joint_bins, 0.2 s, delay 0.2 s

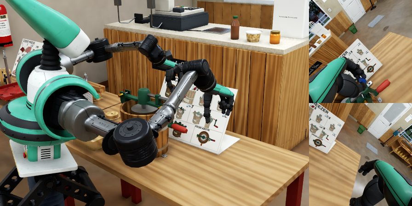R joints 82 76 -56 113 -102 72 -157, 521 -302 333, 5 2 -100, 98 21 5, 71, tips 14 4 124, 24 89 126, 6 90 126, -10 41 67, -21 39 59. L joints 105 24 -80 101 61 -97 83, 526 1 336, 1 -3 -100, -98 -18 -1, 7, tips 15 -35 124, 24 -56 126, 6 -58 125, -10 -43 56, -22 -42 51. Torso joints 229. Base. Camera -166 -1287 846, 39 85 -36, 90 -44 -4

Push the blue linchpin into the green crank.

128 128 128 128 128 128 128 187 128 128 128 128 128 128 128 128 128 128 128 128 128 128 128 128 128 128 128 128 128 128 0 129 128 128 128 129 127 128 129 127 128 128 128 128 128 128 128 128 128 128
